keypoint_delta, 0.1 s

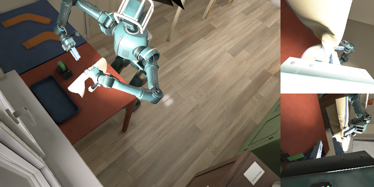R -246 1079 892, 59 47 -65, 34 -88 -33, 35. L -163 1062 762, -65 49 58, -41 -87 28, 16. Base. Camera 1331, 14 85 51, 99 -16 0

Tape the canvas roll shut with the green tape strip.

R503486485474533526484554516 L511476495518563461527540467 B500500500
